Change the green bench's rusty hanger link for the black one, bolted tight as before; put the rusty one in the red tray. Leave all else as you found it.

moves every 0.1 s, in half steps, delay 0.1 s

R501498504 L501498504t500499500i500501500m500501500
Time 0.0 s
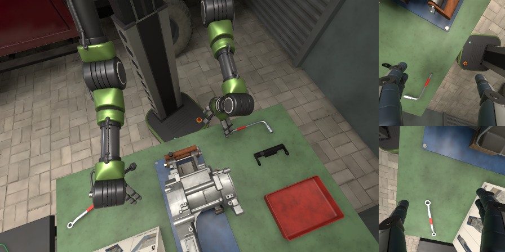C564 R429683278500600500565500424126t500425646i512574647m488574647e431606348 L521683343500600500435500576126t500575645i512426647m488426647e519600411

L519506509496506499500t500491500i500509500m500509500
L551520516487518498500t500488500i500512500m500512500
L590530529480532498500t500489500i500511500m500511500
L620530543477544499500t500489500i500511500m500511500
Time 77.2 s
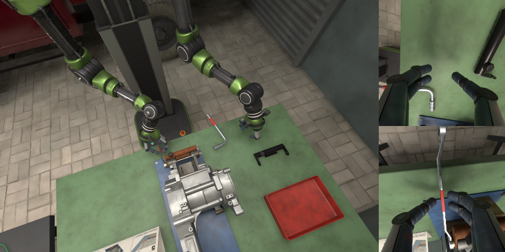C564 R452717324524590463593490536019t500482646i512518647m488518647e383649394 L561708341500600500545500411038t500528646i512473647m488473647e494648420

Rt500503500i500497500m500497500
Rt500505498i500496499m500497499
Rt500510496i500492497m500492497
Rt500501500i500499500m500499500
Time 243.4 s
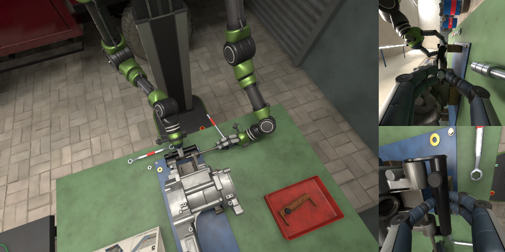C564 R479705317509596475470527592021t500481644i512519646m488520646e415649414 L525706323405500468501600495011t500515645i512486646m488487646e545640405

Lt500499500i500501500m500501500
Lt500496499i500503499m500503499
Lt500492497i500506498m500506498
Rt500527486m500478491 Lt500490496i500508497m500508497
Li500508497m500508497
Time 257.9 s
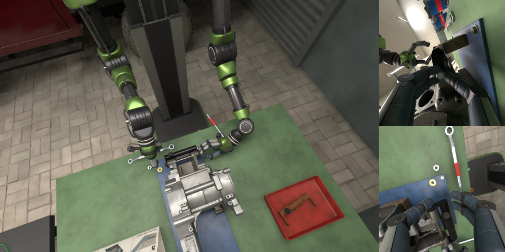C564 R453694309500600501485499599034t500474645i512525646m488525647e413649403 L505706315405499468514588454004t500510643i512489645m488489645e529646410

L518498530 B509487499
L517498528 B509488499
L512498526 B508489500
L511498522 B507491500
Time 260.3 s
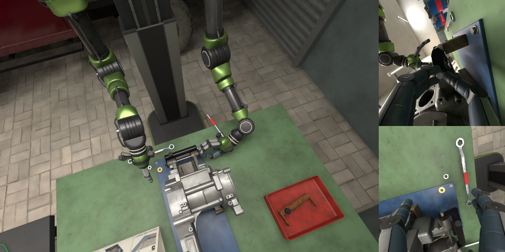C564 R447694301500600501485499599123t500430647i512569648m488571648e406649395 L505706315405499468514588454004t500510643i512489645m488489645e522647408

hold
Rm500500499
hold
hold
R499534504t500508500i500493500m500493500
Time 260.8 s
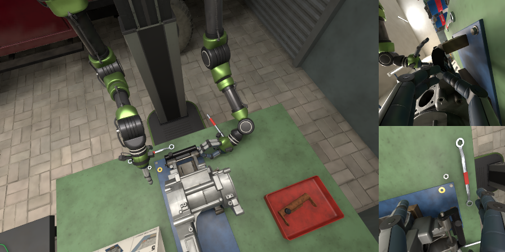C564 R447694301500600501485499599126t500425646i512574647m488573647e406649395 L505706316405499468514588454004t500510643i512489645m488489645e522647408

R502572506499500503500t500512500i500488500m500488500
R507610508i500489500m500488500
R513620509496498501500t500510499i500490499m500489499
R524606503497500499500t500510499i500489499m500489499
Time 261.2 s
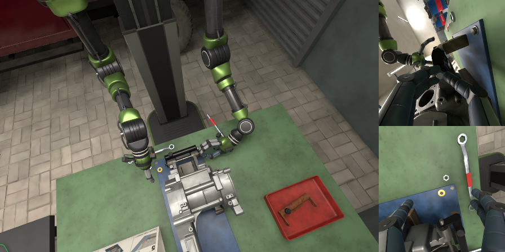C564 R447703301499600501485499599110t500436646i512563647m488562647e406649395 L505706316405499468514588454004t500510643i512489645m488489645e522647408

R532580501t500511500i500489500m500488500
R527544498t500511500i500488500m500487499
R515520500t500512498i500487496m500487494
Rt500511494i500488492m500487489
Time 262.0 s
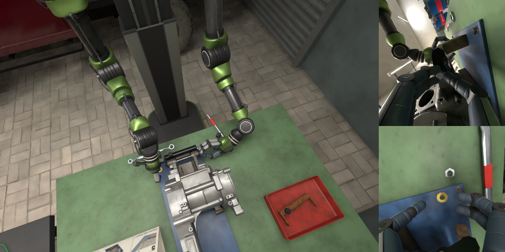C564 R452719301500600500485500599050t500464635i512532633m488531632e407649393 L505706316405499468514588454004t500510643i512489645m488489645e522647408

Rt500503498i500496499m500496499
Rt500502499i500499499m500499499
Rt500503499i500496499m500496499
Rt500502500i500498500m500499500
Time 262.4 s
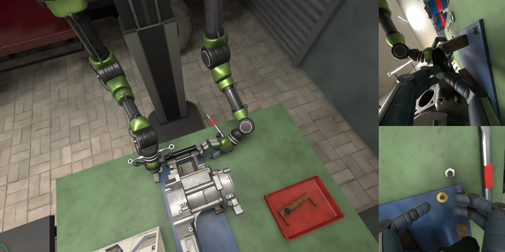C564 R452719301500600500485500599038t500472629i512527631m488526630e407649393 L505706316405499468514588454004t500510643i512489645m488489645e522647408

Rt500504498i500497499m500497499
Rt500501501i500499501m500500501
R501502502t500504499i500497500m500497500
R501508502t500499501i500500501m500501501
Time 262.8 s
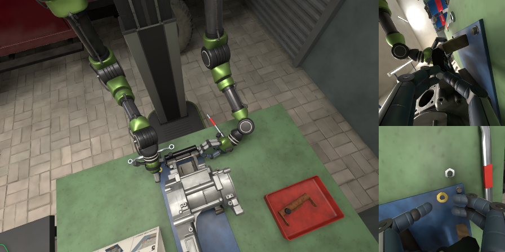C564 R452719301500600500485500599032t500475629i512525630m488524630e407649393 L505706316405499468514588454004t500510643i512489645m488489645e522647408

R501514502502500499500
R499520503t500498501i500501500
R499522503
R498520501
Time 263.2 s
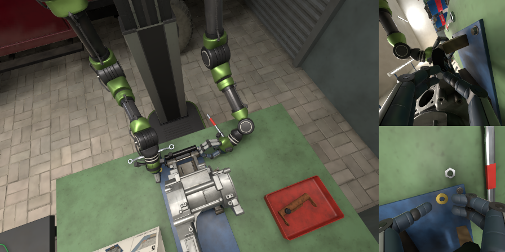C564 R452721301500600501485499599033t500474629i512524631m488524631e407649392 L505706316405499468514588454004t500510643i512489645m488489645e522647408

R498516501
R498512501
R499510503
hold
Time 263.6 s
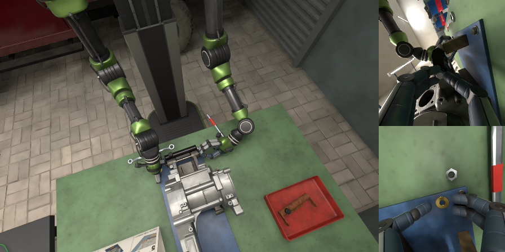C564 R452724301500600501485499599033t500474629i512524631m488524631e408649391 L505706316405499468514588454004t500510643i512489645m488489645e522647408

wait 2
Rt500501500m500499500
Rt500503499i500499500m500498499
Rt500505498i500497500m500496499
hold
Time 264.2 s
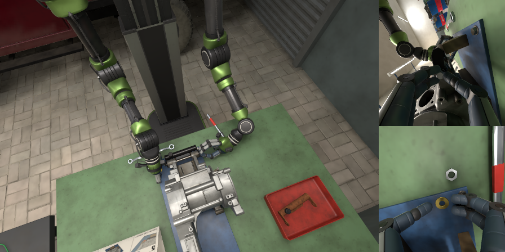C564 R452725301500600501485499599030t500476629i512523630m488523630e408649391 L505706316405499468514588454004t500510643i512489645m488489645e522647408

Rt500503499i500497500m500497499
Rt500503500i500498500m500497500
Rt500502500i500498500m500498500
Rt500502500i500498500m500498500
Rt500502500i500497500m500498500
Rt500502500m500498500
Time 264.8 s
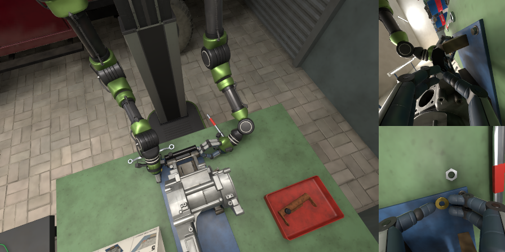C564 R452725301500600501485499599020t500481628i512519629m488518630e408649391 L505706316405499468514588454004t500510643i512489645m488489645e522647408

Rm500498500
Rt500503502i500496501m500496501
Rm500496501
Rt500503502i500496501m500496501
Rt500505500i500500501m500500501
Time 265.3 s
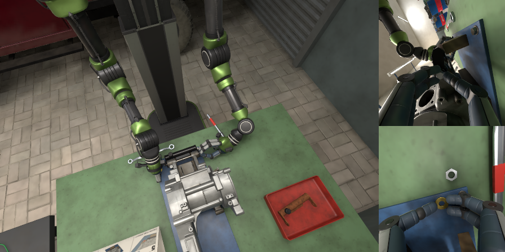C564 R452725301500600501485499599014t500484629i512515630m488515631e408649391 L505706316405499468514588454004t500510643i512489645m488489645e522647408

Rt500505500i500501500m500500499
Rt500501499i500498499m500498499
Rt500502498i500495498m500495498
Rt500503497i500494497m500493497
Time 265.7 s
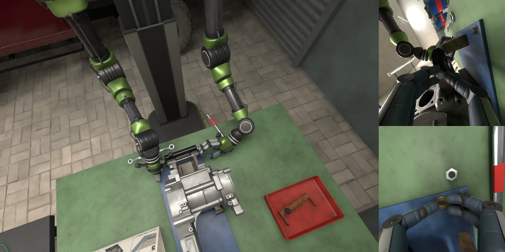C564 R452724301500600500485500599012t500487630i512516631m488516632e408649391 L505706316405499468514588454004t500510643i512489645m488489645e522647408

Rm500494498
Rm500495498
Ri500496498
hold
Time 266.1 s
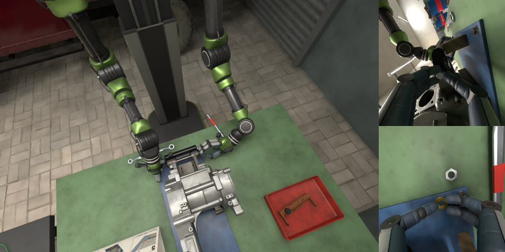C564 R452725301500600500485500599012t500485629i512515631m488515631e408649391 L505706316405499468514588454004t500510643i512489645m488489645e522647408

hold
R500498500
R500494500
R500490500
R499486503
R499482503
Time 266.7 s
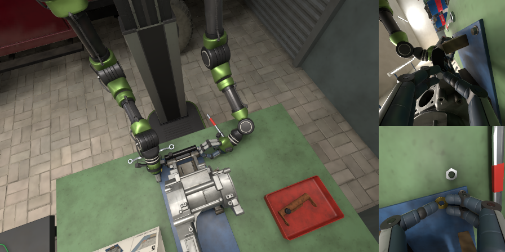C564 R452724301500600501485500599012t500485629i512515631m488514631e408649391 L505706316405499468514588454004t500510643i512489645m488489645e522648408

R499478503
R501472502
R501470502
R501476502
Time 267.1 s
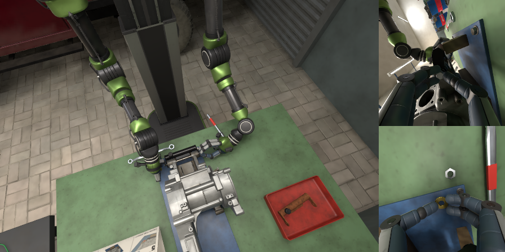C564 R452721301500600501485500599012t500485629i512515631m488514631e407649392 L505706316405499468514588454004t500510643i512489645m488489645e522647408

R498486501
R498494501
hold
hold
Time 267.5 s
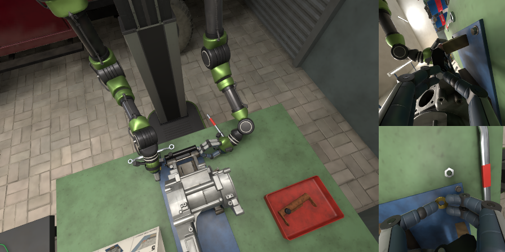C564 R452718301500600501485499599012t500485629i512515631m488514631e407649392 L505706316405499468514588454004t500510643i512489645m488489645e522647408

hold
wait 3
R489492499510514497500
R478486496520530496500
R468478491532550494500
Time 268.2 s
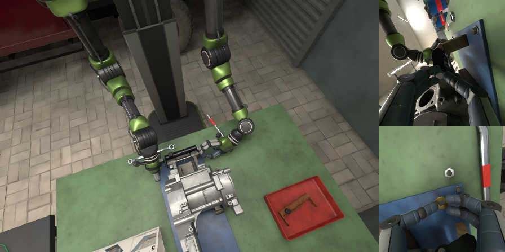C564 R452718301500600501486499599012t500485629i512515631m488514631e407649392 L505706316405499468514588454004t500510643i512489645m488489645e522647408

R465476488542560493500
R471472486548564493500
R479470488552564492500
R490468488555560487500
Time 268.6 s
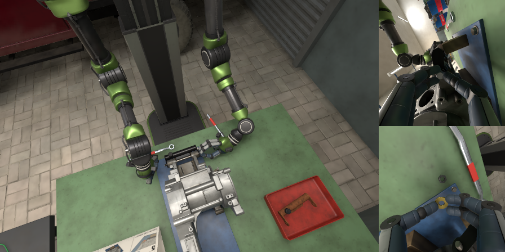C564 R447714300508597521517478596012t500485629i512515631m488514631e411649384 L505706316405499468514588454004t500510643i512489645m488489645e522647408

R499468490555558483500
R505468490556556478500
R510470491557554476500
R510472491556552472500
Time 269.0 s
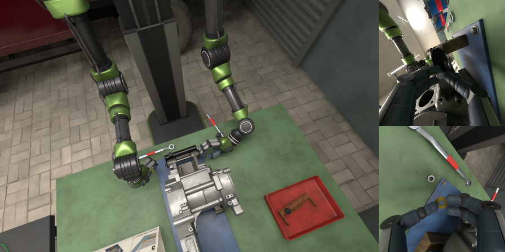C564 R447709298528585544543448574012t500485629i512515631m488514631e415647369 L505706316405499468514588454004t500510643i512489645m488489645e522648409

R508478493555552466500
R508484493550550457500
R509490495543548451500
R515496495537546443500
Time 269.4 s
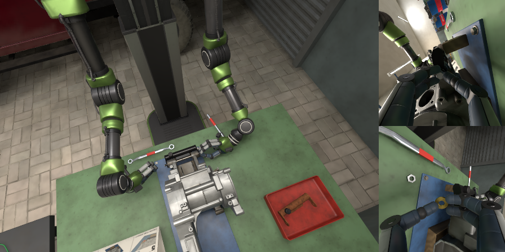C564 R449705297557561555548421538012t500485629i512515631m488514631e414644358 L505706315405499468514588454004t500510643i512489645m488489645e522648409

R520502498532544440500
R528506502527542439500
R531506505522538443500
R530506508517532453500
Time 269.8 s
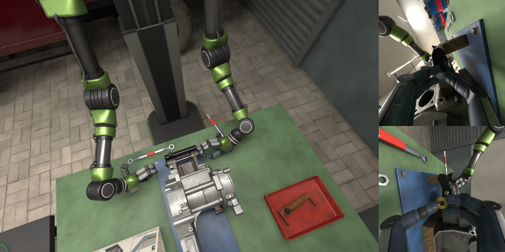C564 R453704296585526546524403510012t500485629i512515631m488514631e409642353 L505706316405499468514588454004t500510643i512489645m488489645e522648409

R525504505512526463500
R516502504
R508500504503508491500
hold
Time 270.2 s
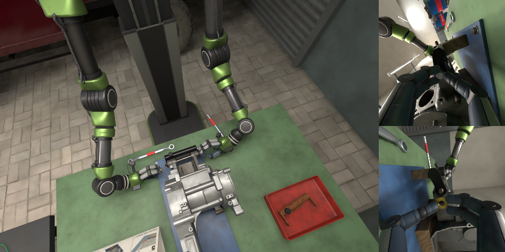C564 R458705296594501533501400500012t500485629i512515631m488514631e408642352 L505706316405499468514588454004t500510643i512489645m488489645e522648409

hold
hold
hold
hold
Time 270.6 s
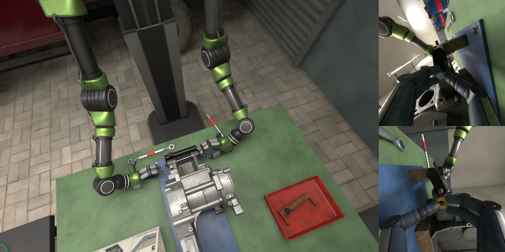C564 R458705296595500532500400499012t500485629i512515631m488514631e408642352 L505706316405499468514588454004t500510643i512489645m488489645e522648409

hold
hold
hold
hold
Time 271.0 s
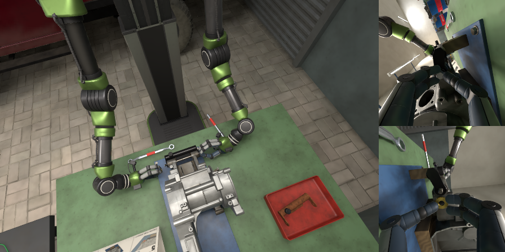C564 R458705296595500532500400499012t500485629i512515631m488514631e408642352 L505706316405499468514588454004t500510643i512489645m488489645e522648409

R502500508
R504500513
R508500520
R509498522
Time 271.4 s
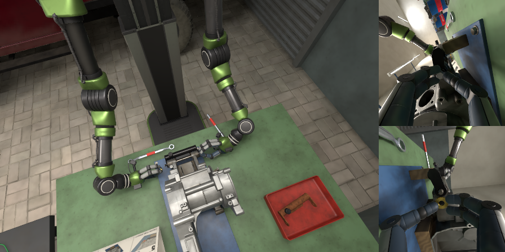C564 R458705297595500532500400499012t500485629i512515631m488514631e408642353 L505706316405499468514588454004t500510643i512489645m488489645e522648409

R508498520499500498500
R507498515
R507500510
R509500508
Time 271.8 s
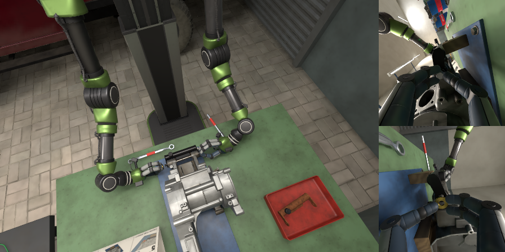C564 R460705300595500532500400500012t500485629i512515631m488514631e408643357 L505706316405499468514588454004t500510643i512489645m488489645e522648409

R508498506
R506498506
R504498505
R503498503
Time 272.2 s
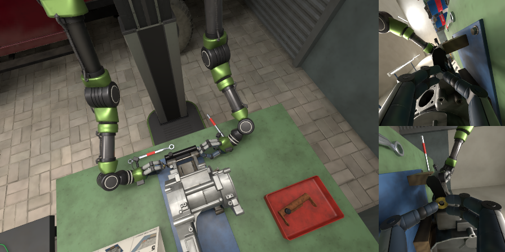C564 R461705301595499532500400499012t500485629i512515631m488514631e409644358 L505706316405499468514588454004t500510643i512489645m488489645e522648409

R503498501
R504498501m500495497
hold
R503500503
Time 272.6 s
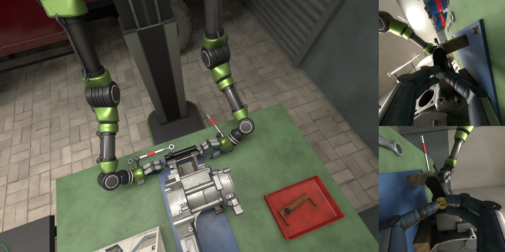C564 R462705301595499532500400500012t500485629i512514631m488514631e409644358 L505706316405499468514588454004t500510643i512489645m488489645e522648409

R504500505
R506498505
R508498504
R508498504
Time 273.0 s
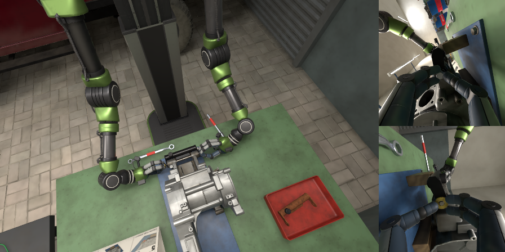C564 R462705301595499532500400500012t500485629i512514631m488514631e409644358 L505706316405499468514588454004t500510643i512489645m488489645e522648409

R508498504
R506498505
hold
hold
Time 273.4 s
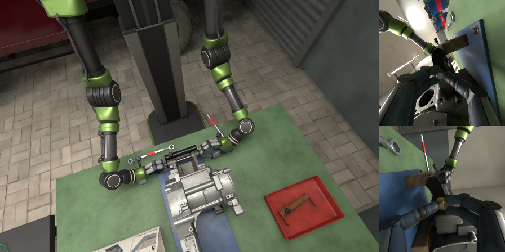C564 R464705302595500532500400500012t500485629i512514631m488514631e410644359 L505706316405499468514588454004t500510643i512489645m488489645e522648409

hold
hold
hold
hold
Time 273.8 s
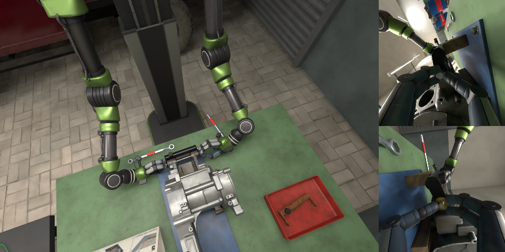C564 R464705302595500532500400500012t500485629i512514631m488514631e410644359 L505706316405499468514588454004t500510643i512489645m488489645e522648409

hold
Rt500504498i500497499m500496497
Rt500502499i500499499m500498499
Rt500499500i500501500m500501500
